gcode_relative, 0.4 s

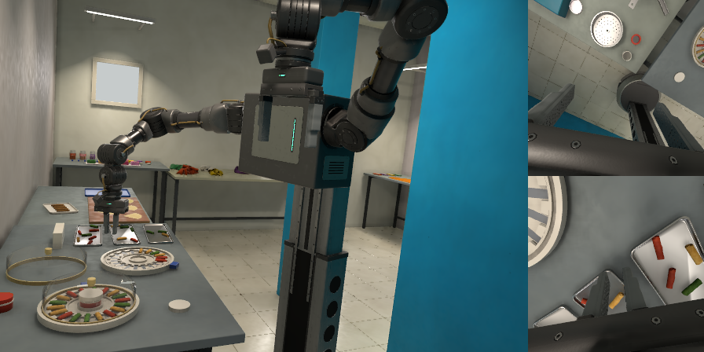R 422 -536 60, 0 1 -100, 73 -68 -1, 20. L 488 403 486, 0 0 -100, 0 -100 0, 110. Base. Camera 1010 930 509, -67 -73 -13, -75 66 9

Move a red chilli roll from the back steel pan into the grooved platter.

T1 G91 G1 X24.7 Y-74.2 Z-9.8 A-0.2 B-0.1 C-7.2 S19.8
